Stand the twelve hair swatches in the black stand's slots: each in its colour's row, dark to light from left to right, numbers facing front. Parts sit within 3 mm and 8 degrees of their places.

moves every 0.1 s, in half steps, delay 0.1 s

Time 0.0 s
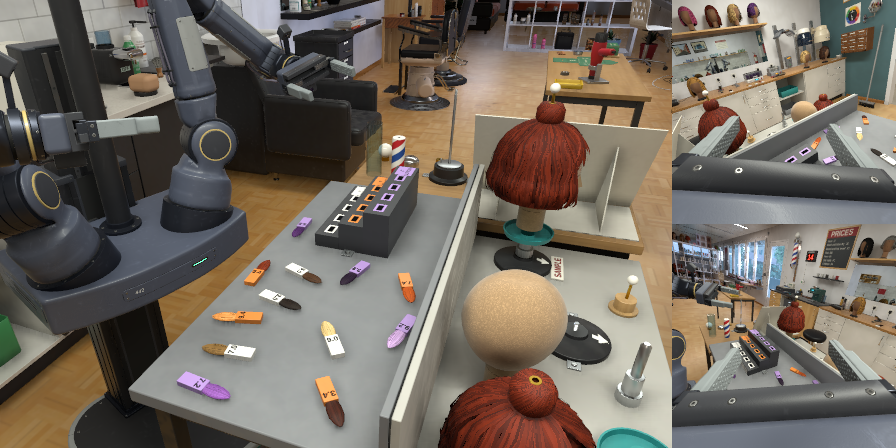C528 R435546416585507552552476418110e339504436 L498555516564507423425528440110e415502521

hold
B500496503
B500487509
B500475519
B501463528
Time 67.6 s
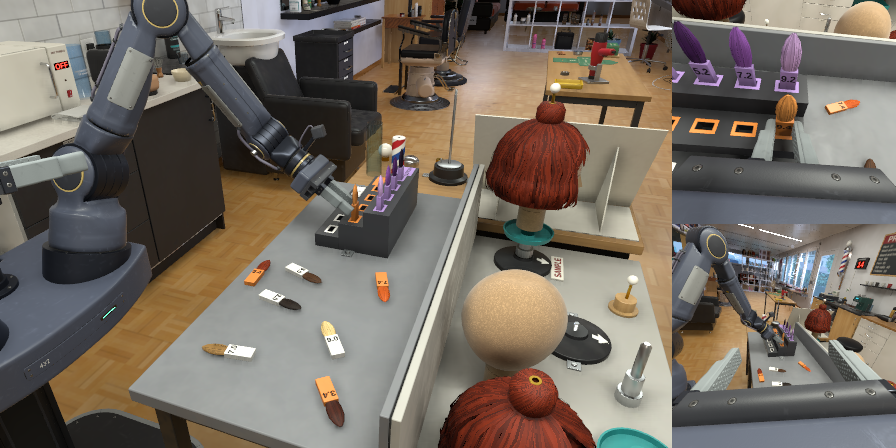C528 R422546381561507579578476442110e325504366 L508614482576558471464500407021e422514487

hold
hold
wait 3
L497496497
hold
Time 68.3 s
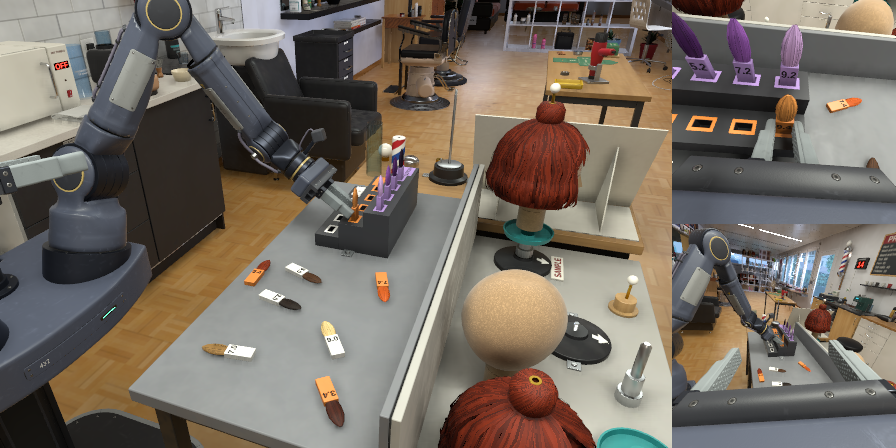C528 R422546381561507579578476442110e325504366 L508615482576558471465500407021e424515487

hold
L498498499
hold
L498498499500500500521
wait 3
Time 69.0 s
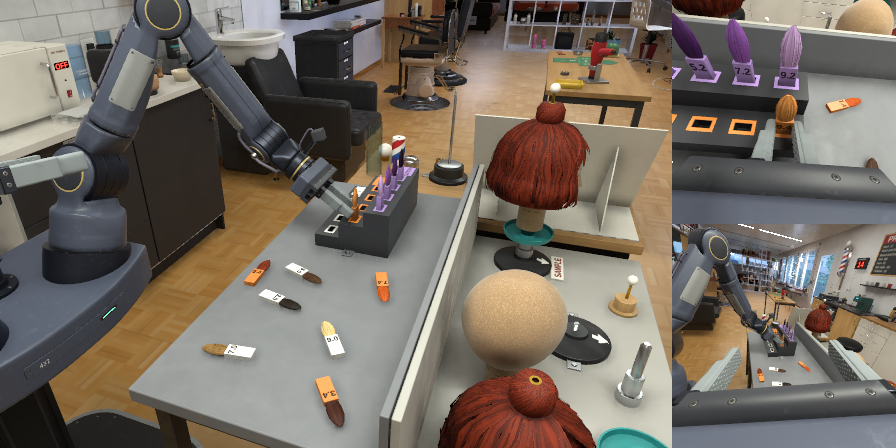C528 R422546381561507579578476442110e325504366 L508615482576558471465500406025e423515486

hold
hold
L496496501
L484488505507504504500
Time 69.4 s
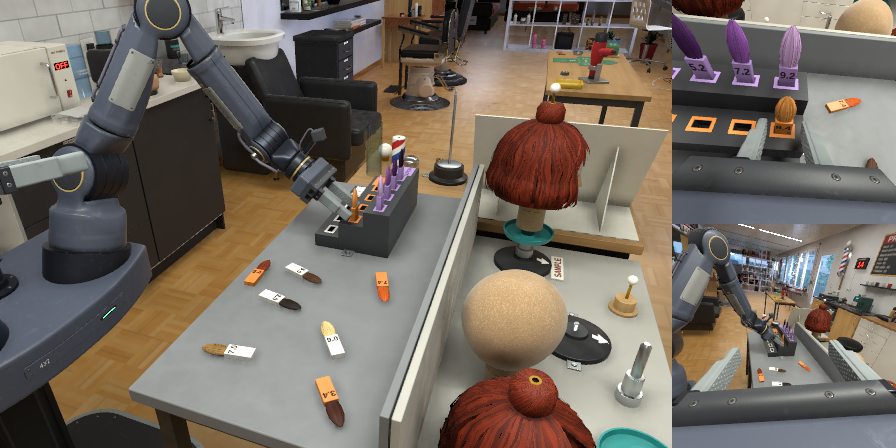C528 R422546381561507579578476442110e325504366 L508615482576558471465500406042e423515486

L468480509513510511500
L457474509520516515500
L455478504525520519500
L459484489527520519500
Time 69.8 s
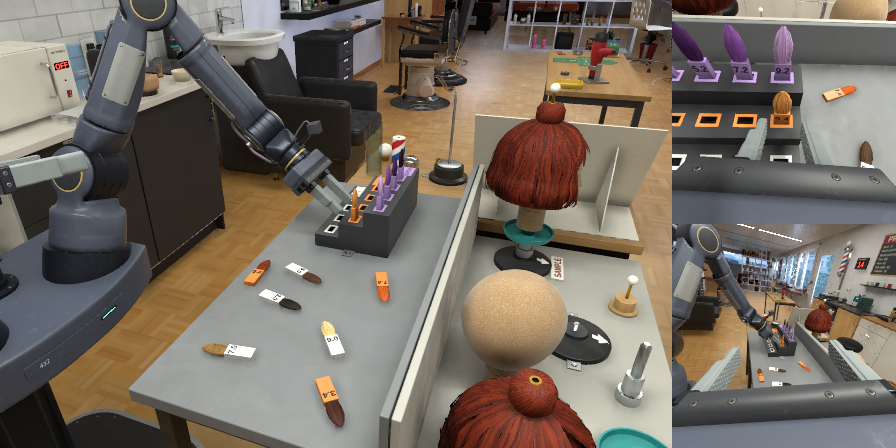C528 R422546381561507579578476442110e325504366 L503611483570565472458506409042e415511489

L468490477529520520500
L481498462529522520500
L493504456529522520500e516494423
L504512455529520522500
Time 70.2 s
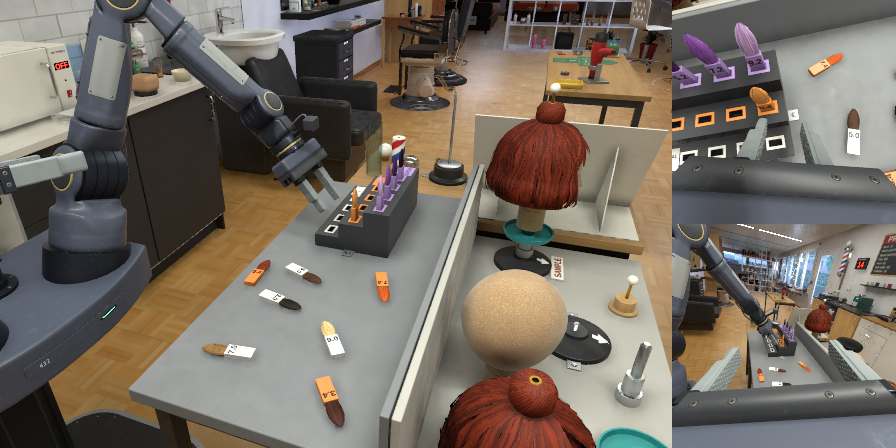C528 R422546381561507579578476442110e325504366 L497609479556579477443517419042e408507485

L510510455529520520500
L514512456529520520500
L517512459529520520500
L519514460527520519500
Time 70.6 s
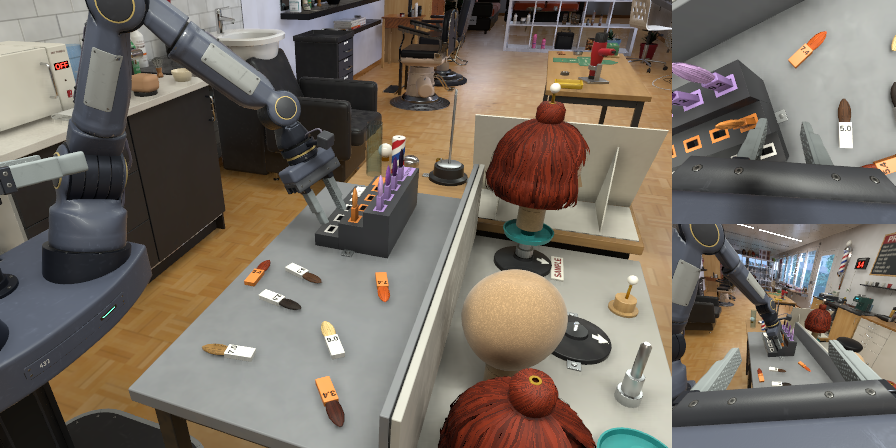C528 R422546381561507579578476442110e325504366 L499612469541591488429523433042e415509464

L521514461527520519500
L523514461529522520500
L524514464527522519500
L524516466527520519500
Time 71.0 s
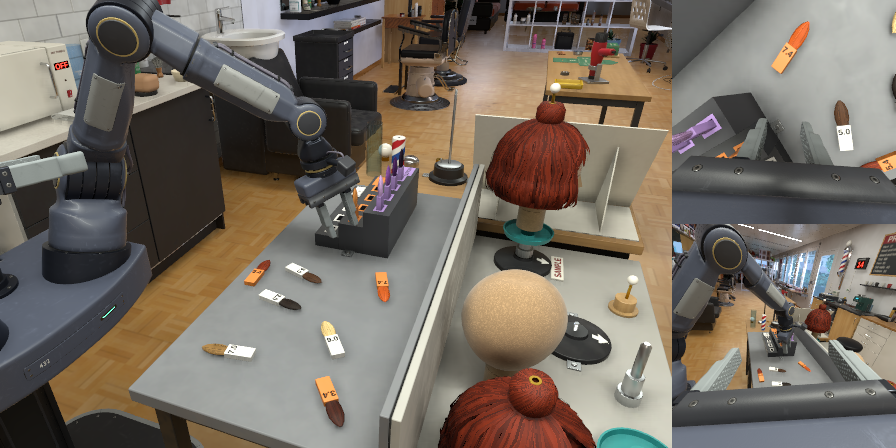C528 R422546381561507579577476442110e325504366 L504615461526596503417524450042e423517445

L526516466527520519500
L528516465527520519500
L528516467527520519500
L529516469527520519500
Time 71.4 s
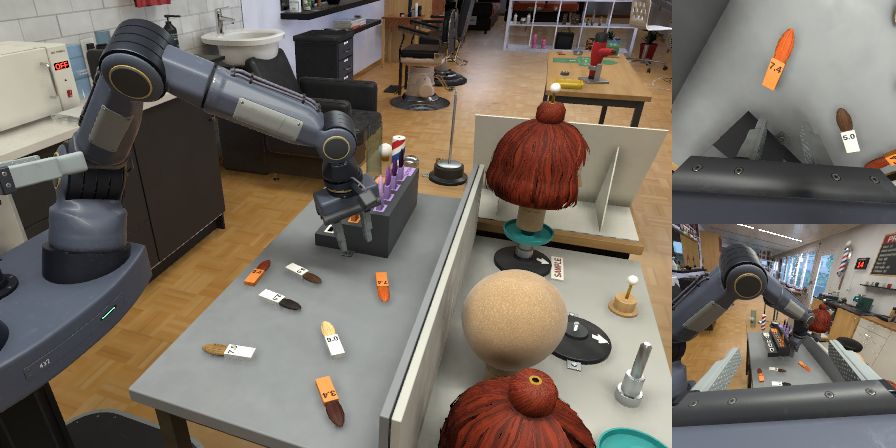C528 R422546381561507579577476442110e325504366 L509618453513597520407519468042e430529433

L530516472527520519500
L532518472527522519500
L531520474527522519500
L527524481526520517500
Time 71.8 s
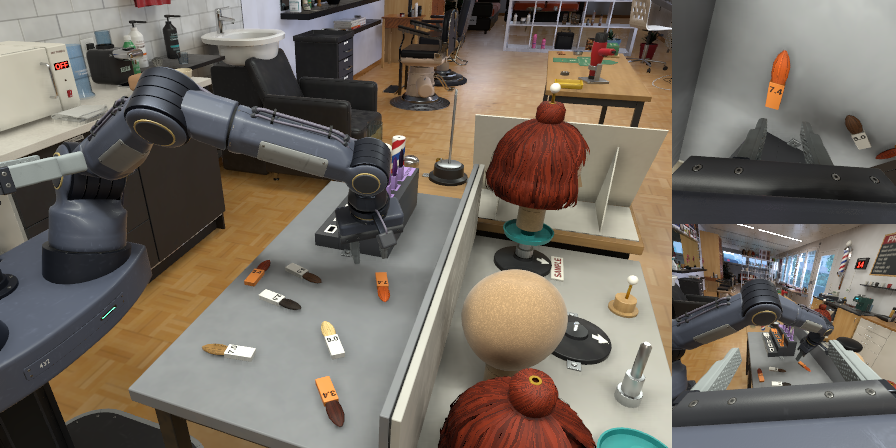C528 R422546381561507579577476442110e325504366 L516622446504592538401510486042e439545426

L521526486524518516500
L513516494513510511500
L504506499505504504500
hold
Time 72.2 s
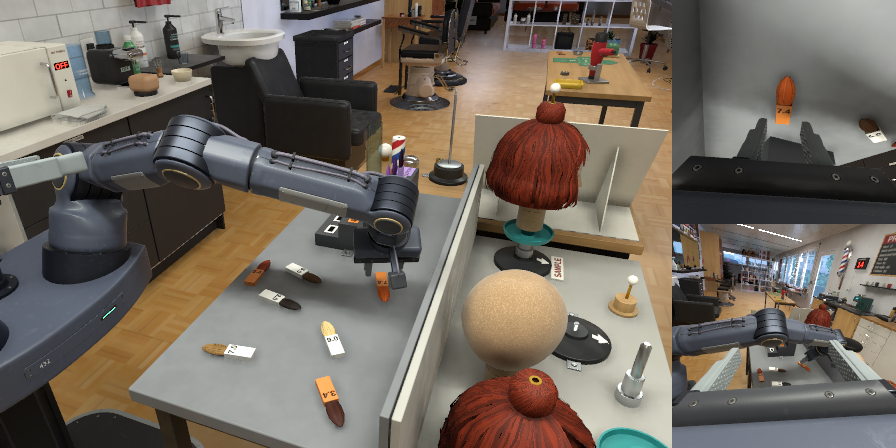C528 R422546380561507579578476442110e325504366 L521627443499585553400499498042e446560425

hold
hold
hold
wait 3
L499516504500498500500
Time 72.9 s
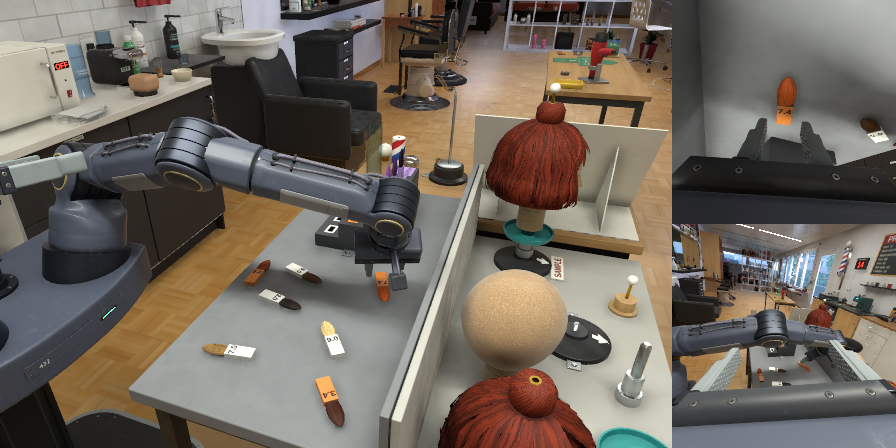C528 R422546381561507579578476442110e325504366 L521627443499585553400500499042e446560425

L498532506
L499532504
L499520502499498497500
hold
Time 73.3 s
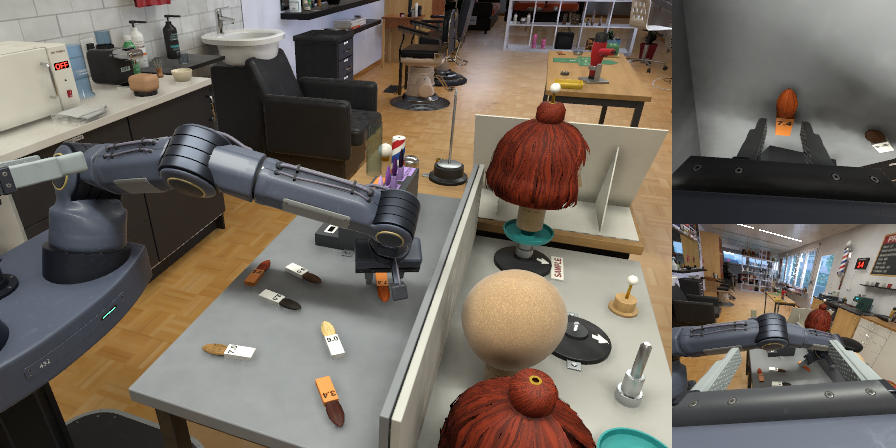C528 R422546381561507579578476442110e325504366 L521632444498585553400499498042e447563425

L497502501500500500500
hold
L497498501500500500460
L497498501500500500460
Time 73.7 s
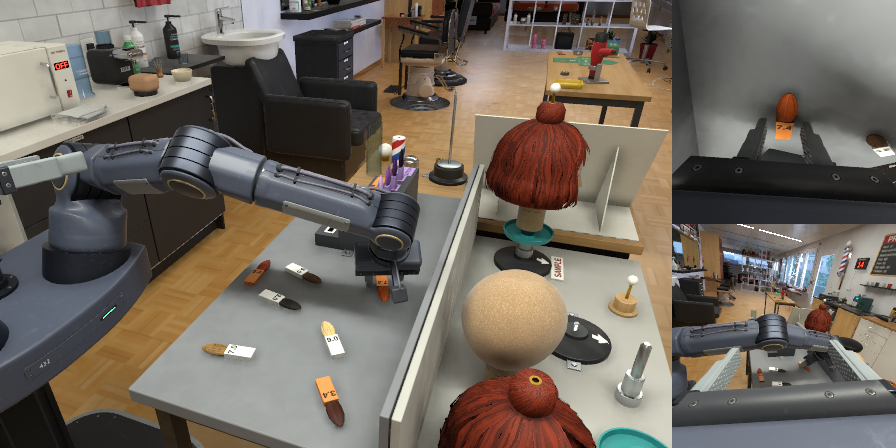C528 R422546381561507579578476442110e325504366 L521633444499585553400500497042e447563425

L499498502500500500460
L499498502500500500463
hold
hold
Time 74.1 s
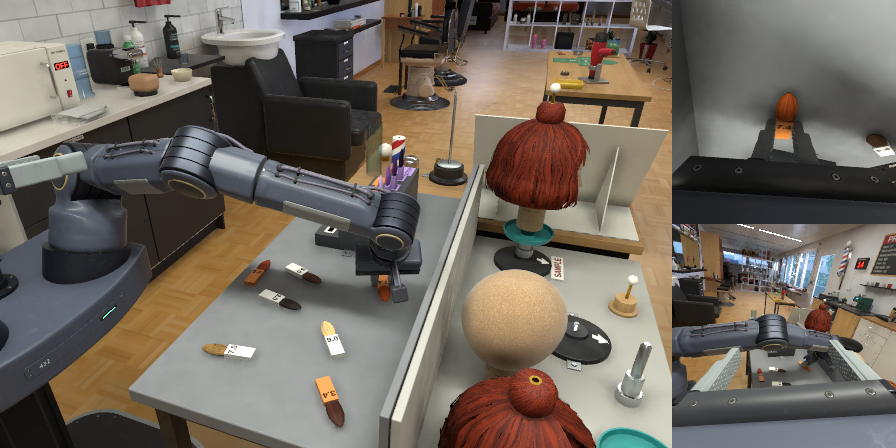C528 R422546381561507579578476442110e325504366 L521633444498585553400500497021e447564425

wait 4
L490484505493496496500
L480466510485490489500
L469456517478486484500
L463458524476484482500
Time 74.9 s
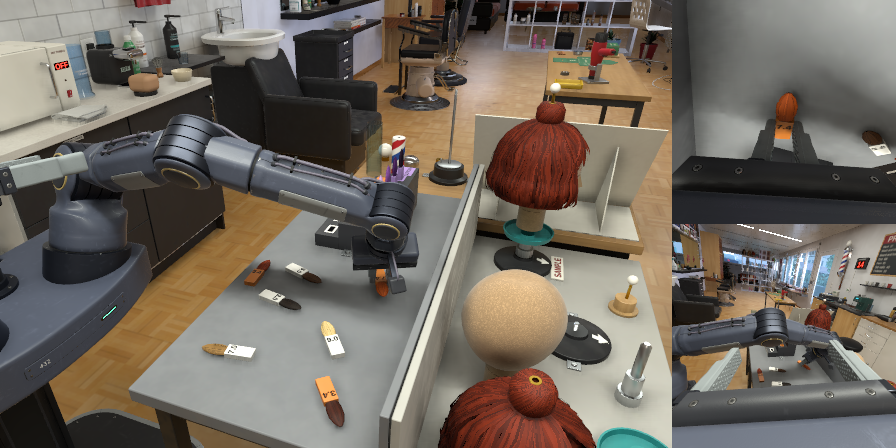C528 R422546381561507579578476442110e325504366 L519630445500588548400503494021e444557425

L461462529475482481500
L460462533473480481500
L461464538472480483500
L461466538474482483500
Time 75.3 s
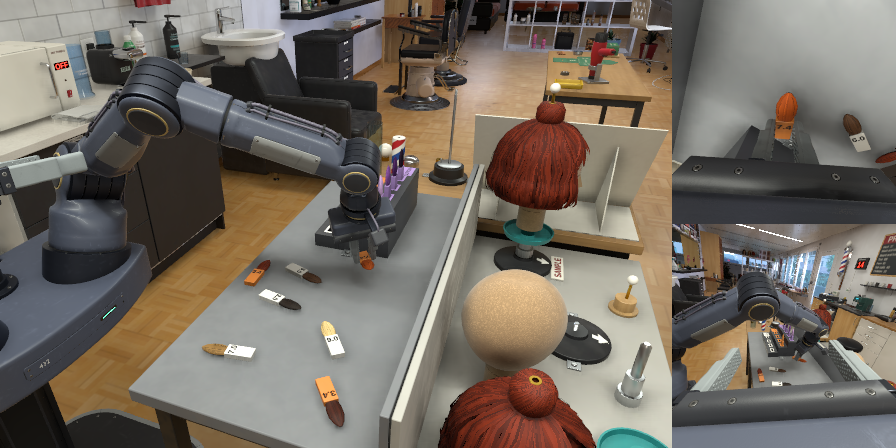C528 R422546381561507579578476442110e325504366 L512622450508595531403515479021e434537429

L462466540475482481500
L464466541473482481500
L469468545474482483500
L470470547474482483500e459450562
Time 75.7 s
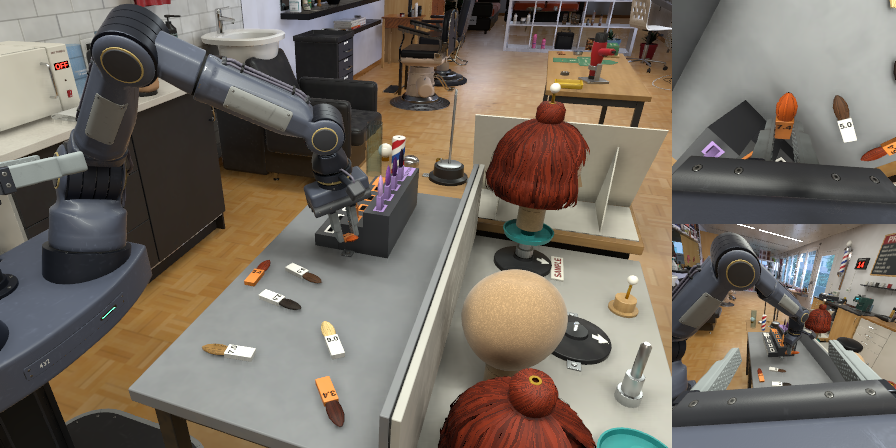C528 R422546381561507579578476442110e325504366 L504615459518597514410522463021e425521440

L472470548475480481500
L474468548473480481500
L477468551473482481500
L478472554475482481500
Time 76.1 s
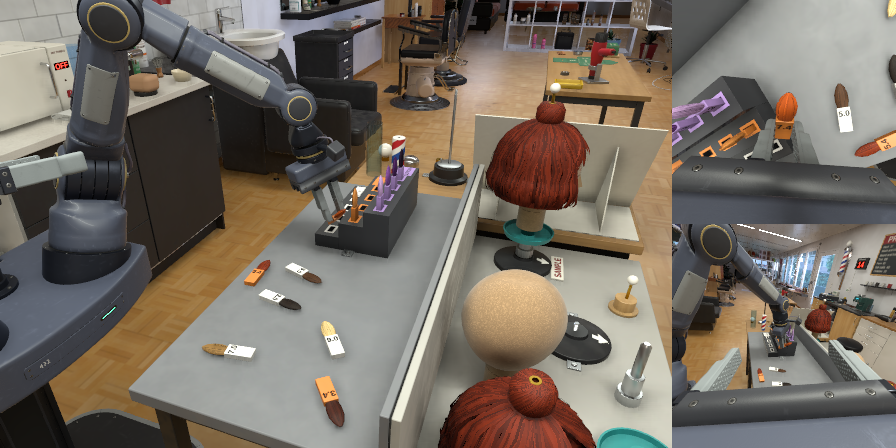C528 R422546381561507579578476442110e325504366 L498609468530595498419525446021e416511455

L482474555475482481500
L488474557475482481500
L496476558473482481500
L502480558473482481500
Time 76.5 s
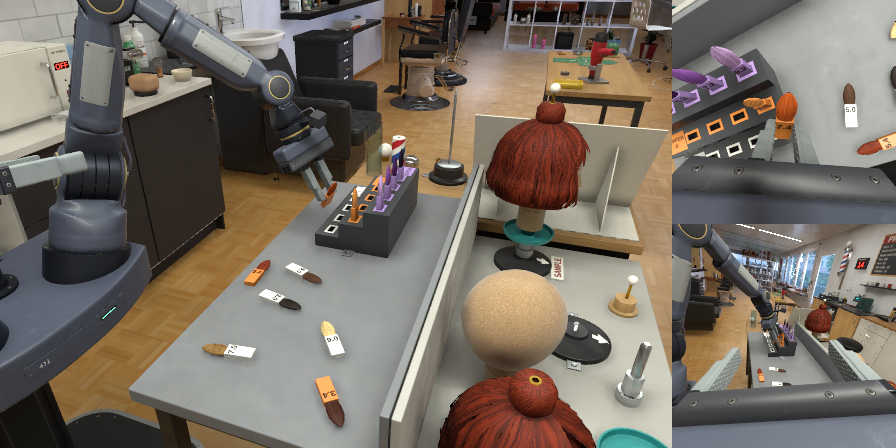C528 R422546381561507579578476442110e325504366 L495603480544588485431523432021e407506474

L513486557475482481500
L525492552475482481500
L540500540473482481500
L550510529473482481500
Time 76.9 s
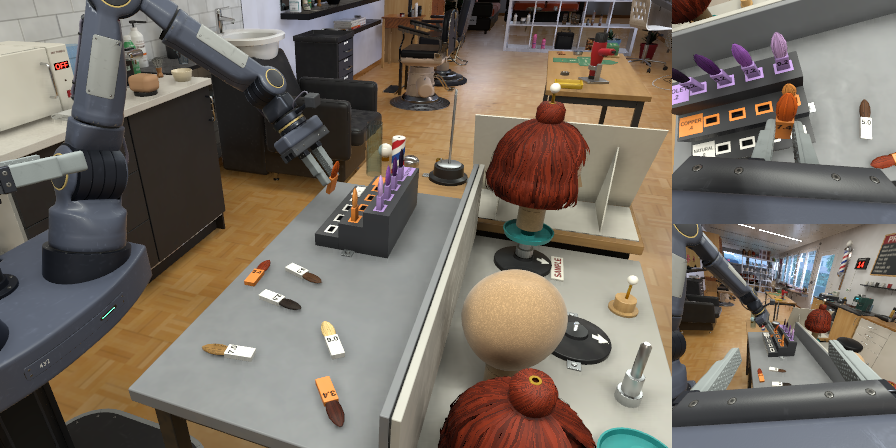C528 R422546381561507579578476442110e325504366 L498600492558577476444517419021e405507487

L552518515475482481500
L552524502475480479500
L544526495473480479500
L531524495476482482500
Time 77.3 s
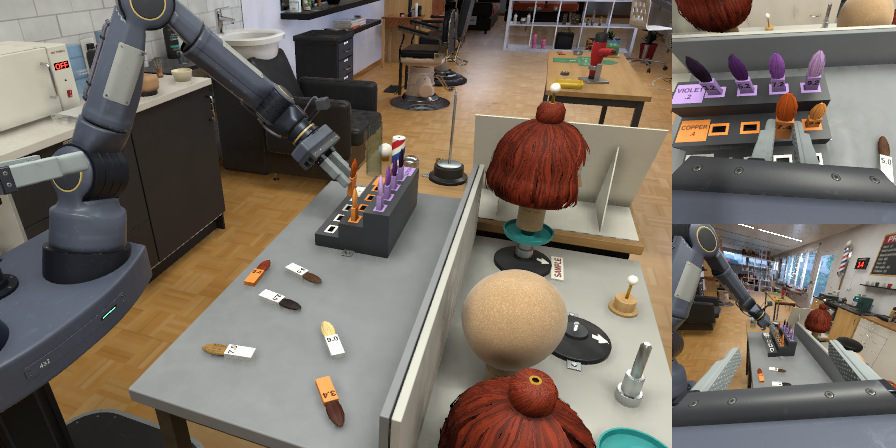C528 R422546381561507579578476442110e325504366 L509604496572563471457507410021e417512489

L515514499485490489500
L503504499
hold
hold
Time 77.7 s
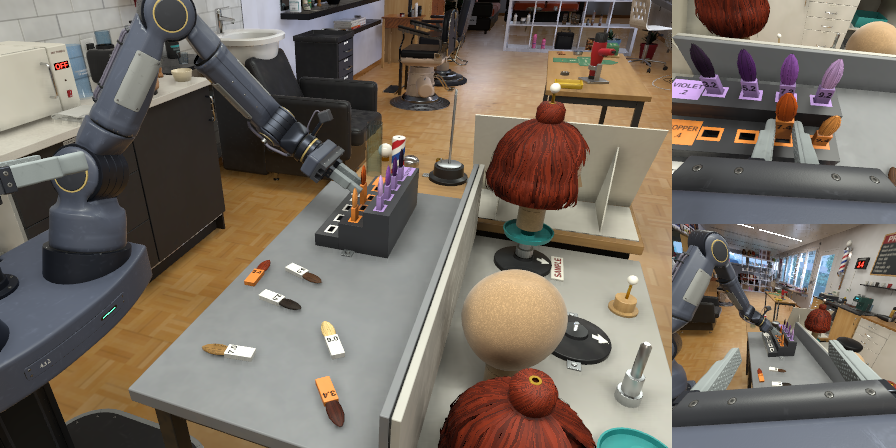C528 R422546381561507579578476442110e325504366 L514608495579553470465500406021e424516490

hold
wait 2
L497498497
hold
hold
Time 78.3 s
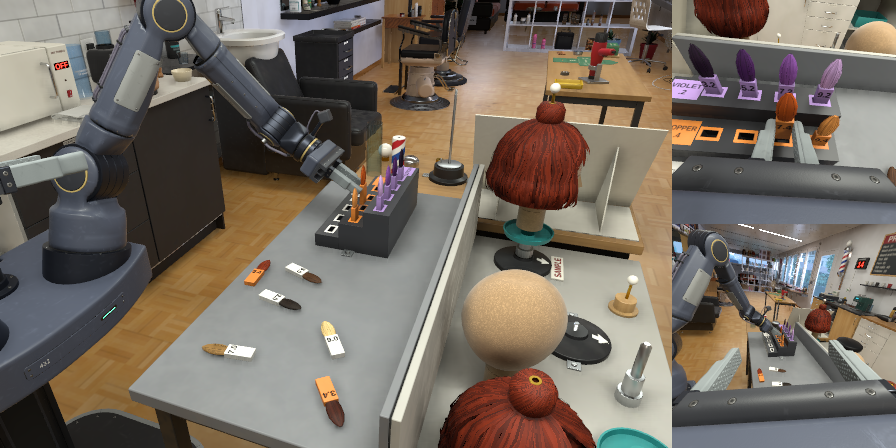C528 R422546381561507579578476442110e325504366 L513608495579553470465500406021e423516490

hold
L498504499
L498514499
L498522499
L499522502
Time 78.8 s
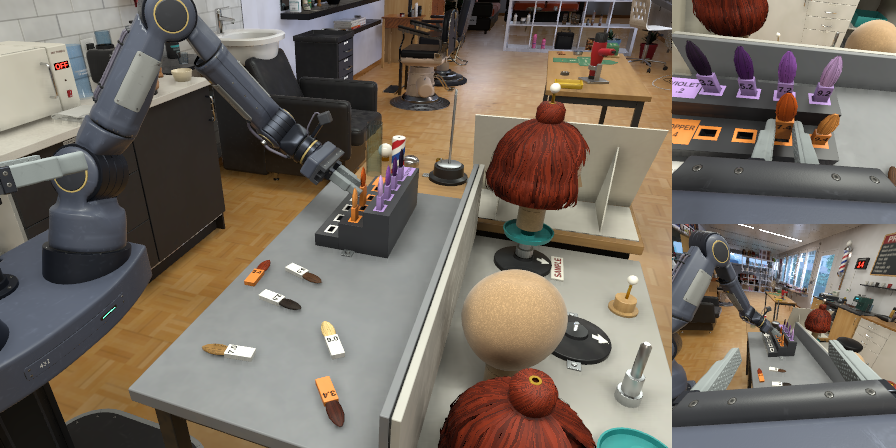C528 R422546381561507579578476442110e325504366 L513609494579553470465500407021e425516490

L497522501
L498520499
L498510499
L498502499
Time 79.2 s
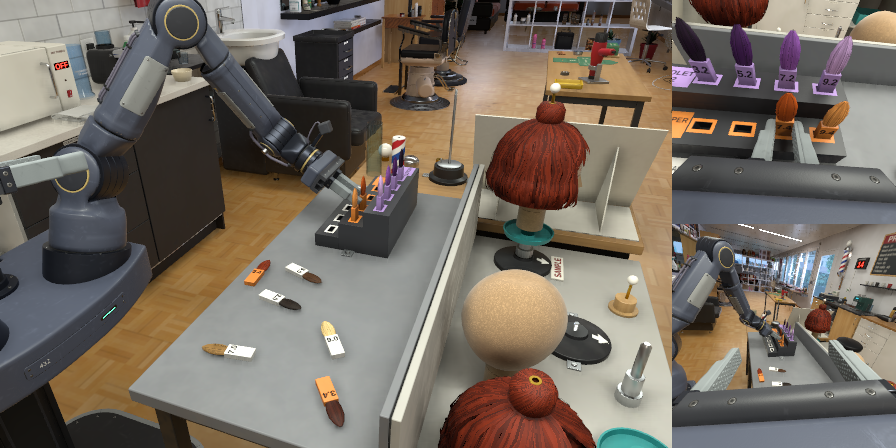C528 R422546381561507579578476442110e325504366 L513615495579553470465500406021e429519489

hold
hold
L498498499500500500521
hold
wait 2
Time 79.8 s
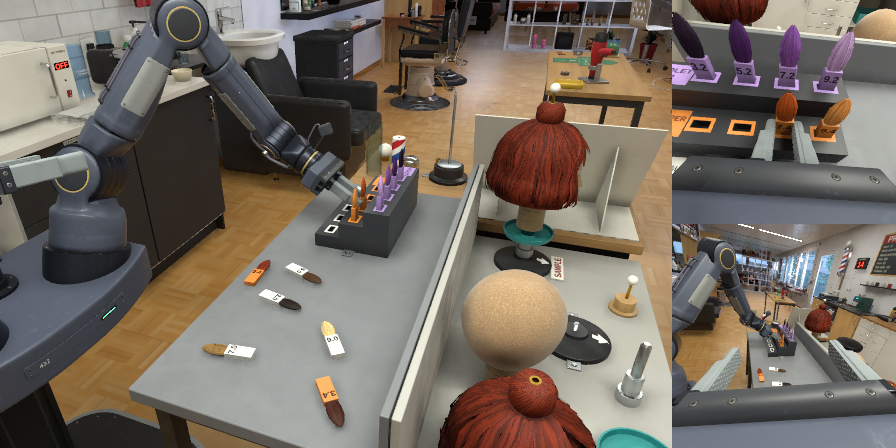C528 R422546381561507579578476442110e325504366 L513615495579553470465500406023e429519489

hold
hold
L496496501502500501500
L482488503506504506500
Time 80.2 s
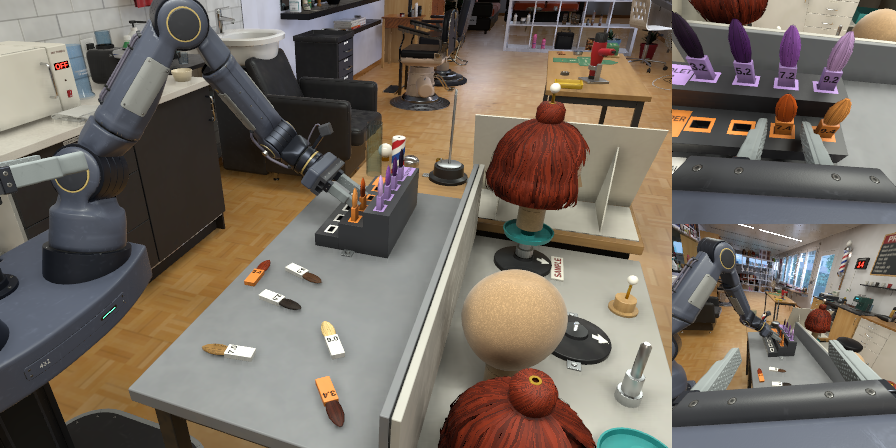C528 R422546381561507579578476442110e325504366 L513615495579553470465500407042e429519489

L463478503511510512500e463474497
L447474489515514513500
L438478470516516516500
L439484440518516516500
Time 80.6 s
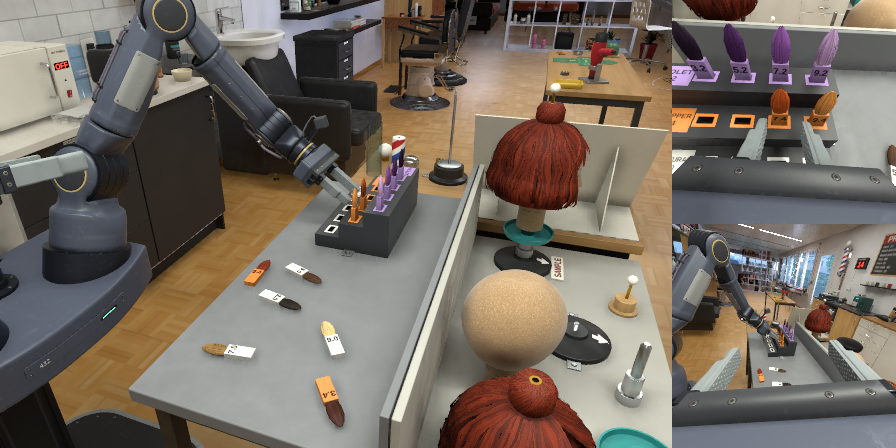C528 R422546381561507579578476442110e325504366 L507612494573560469459504409042e422514489

L446490420518516516500
L455496406516516516500
L464502402516514516500
L472504398515516518500
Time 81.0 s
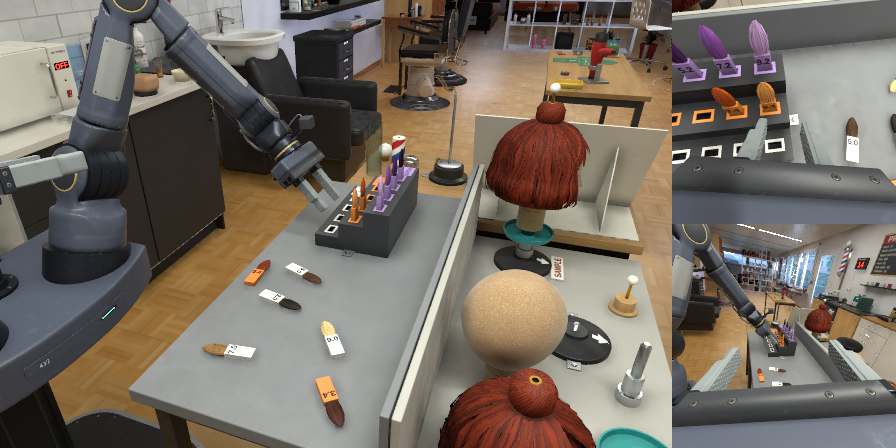C528 R422546381561507579578476442110e325504366 L496610479562572470448509415042e409508488

L476506398517516518500
L481508397518516516500e505492399
L485508396516514516500
L488508395516514516500
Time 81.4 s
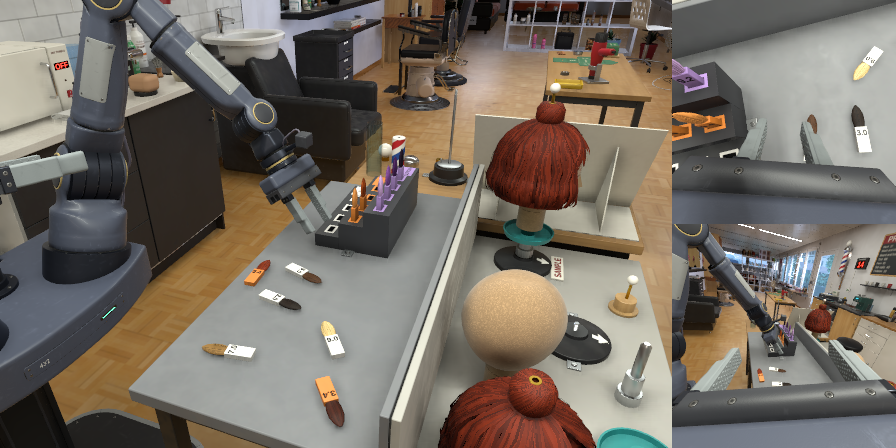C528 R422546381561507579578476442110e325504366 L491611457549583473437513423042e408506474

L489508398516516516500
L491510398516516516500
L493512399516516516500
L495512398516516516500
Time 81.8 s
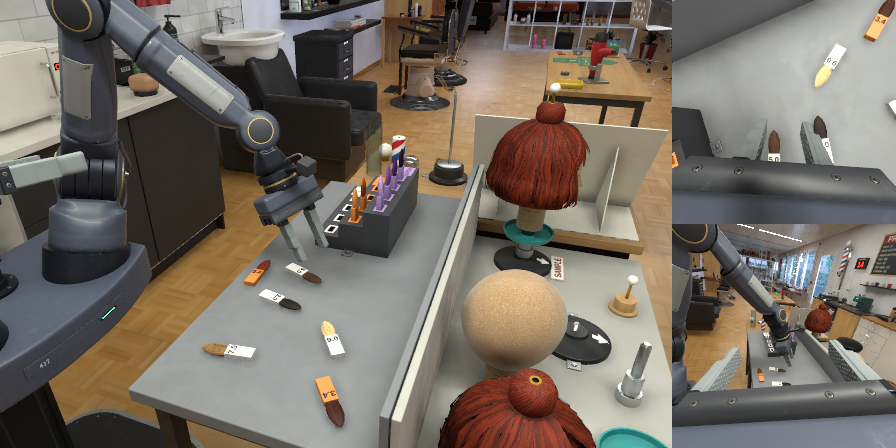C528 R422546381561507579578476442110e325504366 L489613435536591479428514432042e408509447

L498512396515516518500
L502514398515514518500
L505516401514514515500
L507516399514516515500
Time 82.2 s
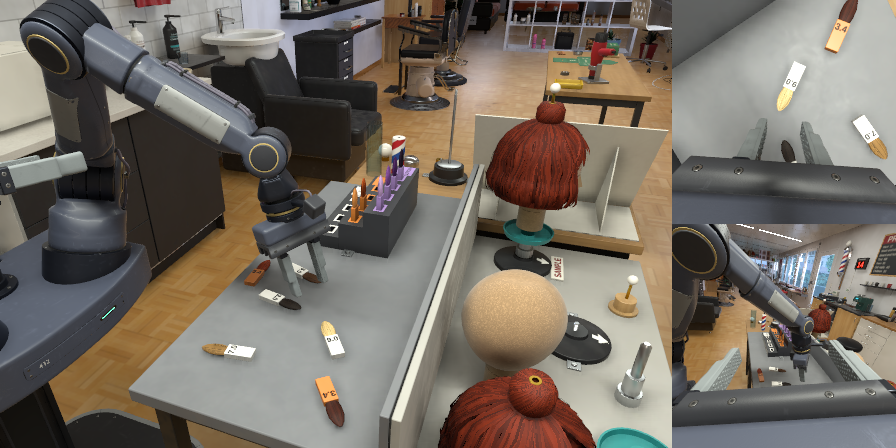C528 R422546380561507579577476442110e325504366 L489616413523597488419512442042e409519427

L510518398516516516500
L513518401516516516500
L516520404514516515500
L521522416514516515500
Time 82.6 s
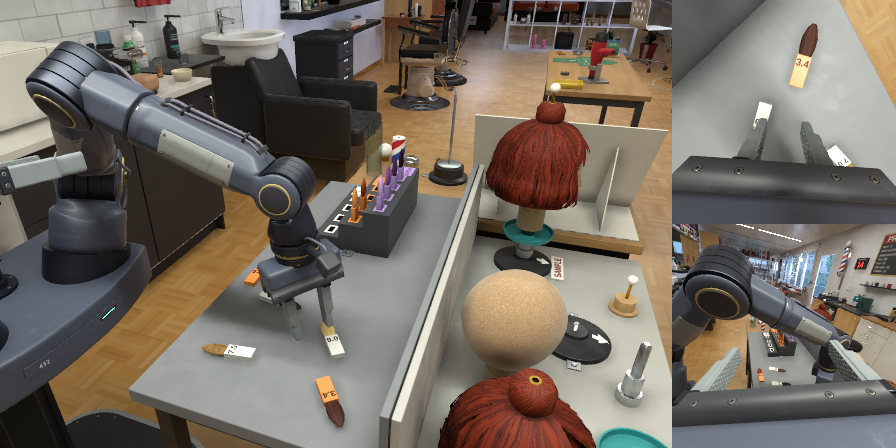C528 R422546380561507579577476442110e325504366 L491620391510599498412508453042e415534414

L523522430514516515500
L520522452514514515500
L516524471515514513500
L508514488508510509500
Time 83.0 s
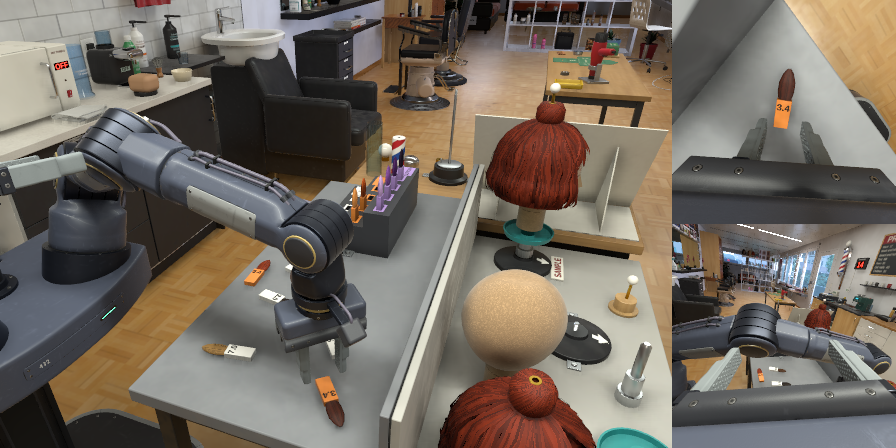C528 R422546380561507579577476442110e325504366 L496626376499600509407502464042e429555409

L503504497
hold
hold
hold
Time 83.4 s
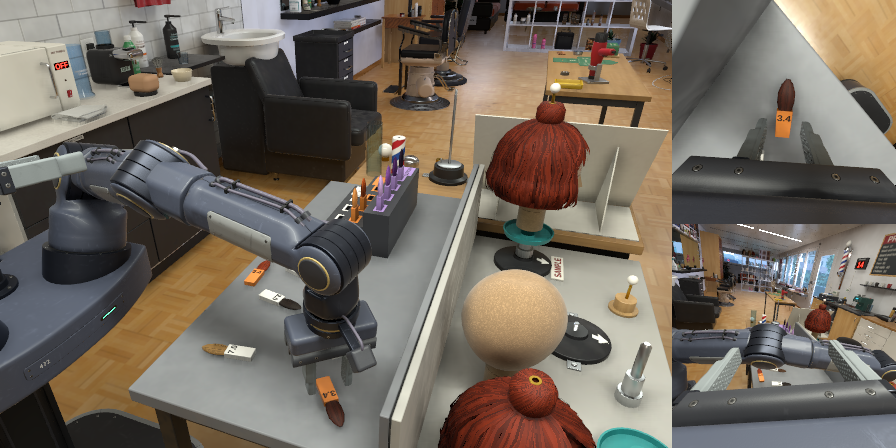C528 R422546380561507579578476442110e325504366 L497628374495599513405499468042e435564411

hold
hold
L499496504
hold
hold
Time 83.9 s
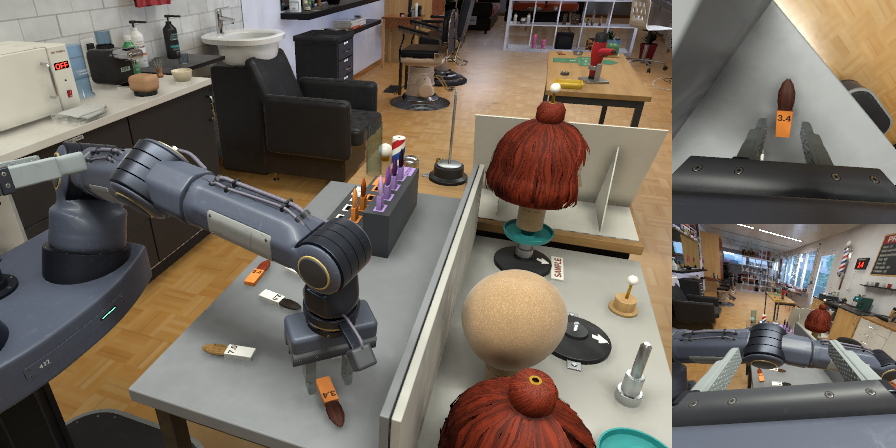C528 R422546380561507579578476442110e325504366 L497628374495599513405500468042e435564411

hold
L499518504
L499534504
L499532504
